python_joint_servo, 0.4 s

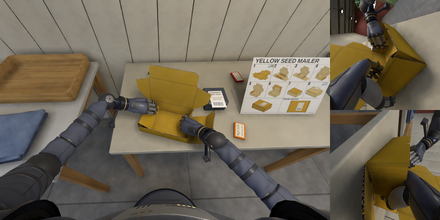R joints 1 29 -35 105 18 -28 -59, 503 -119 32, 78 -14 -61, 16 99 -1, 0, tips 16 44 121, 22 56 126, 5 53 125, -13 50 121, -28 50 110. L joints 28 28 -38 78 88 -55 -105, 561 94 50, 47 -29 -83, 25 95 -19, 63, tips 15 -9 124, 20 -87 125, 4 -86 125, -12 -85 122, -27 -88 109. Torso joints 765. Base. Head 0 55. Camera 121 1 685, 58 0 -82, 0 -100 0
right.servo_j([0.019, 0.514, -0.606, 1.827, 0.319, -0.483, -1.026])
right.gripper.move(0.000)
right.move_thumb(0.016, 0.044, 0.121)
right.move_index(0.022, 0.056, 0.126)
right.move_middle(0.005, 0.053, 0.125)
right.move_ring(-0.013, 0.050, 0.121)
right.move_little(-0.028, 0.050, 0.110)
left.servo_j([0.492, 0.486, -0.658, 1.357, 1.537, -0.961, -1.840])
left.gripper.move(0.063)
left.move_thumb(0.015, -0.009, 0.124)
left.move_index(0.020, -0.087, 0.125)
left.move_middle(0.004, -0.086, 0.125)
left.move_ring(-0.012, -0.085, 0.122)
left.move_little(-0.027, -0.088, 0.109)
torso.move(0.765)
base.move(0.000, 0.000, 0.000)
head.move(0.002, 0.958)

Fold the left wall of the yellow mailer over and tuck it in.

right.servo_j([-0.007, 0.501, -0.603, 1.792, 0.277, -0.418, -1.045])
right.gripper.move(0.001)
right.move_thumb(0.021, 0.076, 0.101)
right.move_index(0.019, 0.031, 0.113)
right.move_middle(0.005, 0.041, 0.118)
right.move_ring(-0.012, 0.047, 0.119)
right.move_little(-0.027, 0.049, 0.109)
left.servo_j([0.549, 0.535, -0.619, 1.401, 1.606, -1.074, -1.719])
left.gripper.move(0.062)
left.move_thumb(0.015, -0.008, 0.124)
left.move_index(0.022, -0.085, 0.125)
left.move_middle(0.004, -0.085, 0.125)
base.move(0.000, 0.000, -0.001)
